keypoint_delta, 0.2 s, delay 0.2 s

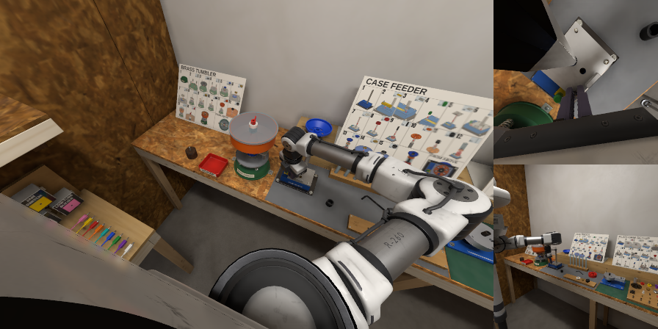R 192 612 456, 17 98 9, 48 0 -88, 8. Base. Camera 671, 0 77 64, 100 0 0

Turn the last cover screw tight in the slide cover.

R498500504511500490497500494 B500500500
